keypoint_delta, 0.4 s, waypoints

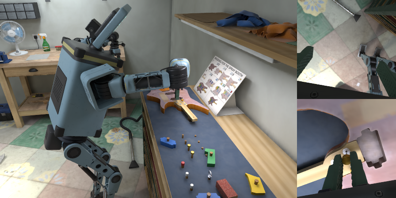R 174 619 1212, 1 100 0, -9 0 100, 14. L -270 521 1644, 1 100 1, 50 0 -87, 110. Base. Camera 711, -1 46 89, 100 2 0

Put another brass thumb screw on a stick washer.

R500510500499500514502500486 L500500500 B500500500
